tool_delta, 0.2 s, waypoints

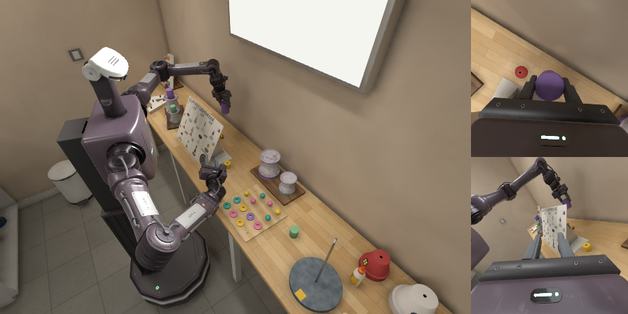R -140 759 810, -16 3 99, 90 42 13, 33. L -96 812 1372, 17 95 27, 86 0 -51, 51. Base. Camera 1034, -3 68 73, 100 4 0

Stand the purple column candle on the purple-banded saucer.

R500500500500500500500 L477547490495500514493 B500500500
